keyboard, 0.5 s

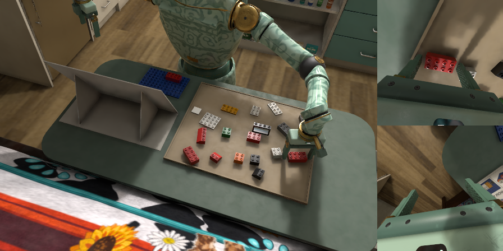R -392 774 1167, 0 100 0, 64 0 -77, 110. L 400 931 645, 0 100 0, -100 0 -1, 80. Base. Camera 957, 2 77 64, 100 -2 0

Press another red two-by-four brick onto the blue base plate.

L> a1 x28
